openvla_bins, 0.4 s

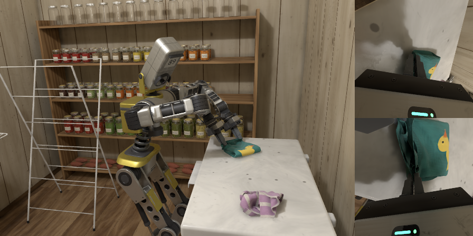R 256 142 1684, 52 86 -1, 48 -30 -82, 5. L 358 116 1756, 47 87 -17, 45 -40 -80, 5. Base. Camera 1535, -4 -95 -30

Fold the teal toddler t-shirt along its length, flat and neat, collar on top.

125 132 127 105 117 106 0 120 130 133 113 116 112 15 128 128 128
